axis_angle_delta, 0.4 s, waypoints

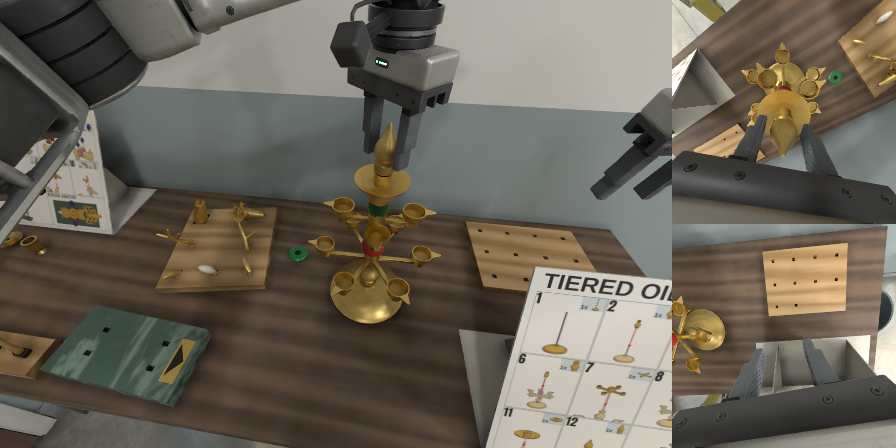R 453 -319 312, 17 3 -98, 15 -99 0, 48. L 448 -8 342, -1 0 -100, 70 71 -1, 44. Base. Head 8 45. Camera 120 11 530, 70 10 -71, 14 -99 0

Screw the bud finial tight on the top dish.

left position: 0.0 0.0 0.0; rotation: 0.01 0.00 1.00 48.6
base: 0.0 0.0 0.0
